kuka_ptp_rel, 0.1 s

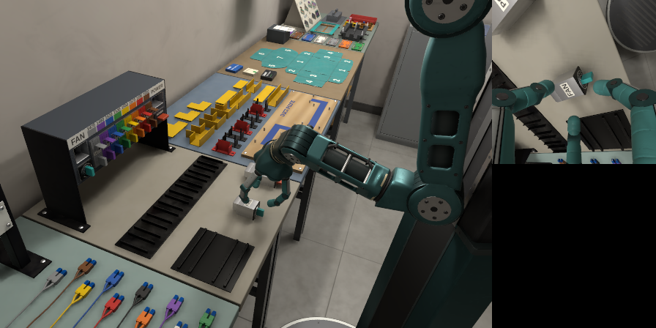R joints 28 -22 124 -35 -68 -114, 290 -175 74, 24 -11 -96, -6 99 -13, 58, tips 0 -37 152, 32 18 152, -32 19 153. Torso joints 811. Base. Camera 395 551 684, -8 -81 -58, -100 4 7

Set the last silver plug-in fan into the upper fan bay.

PTP_REL {A1 -0.17, A2 0.28, A3 -1.57, A4 -0.53, A5 0.27, A6 1.04}
GRIP(57.8)
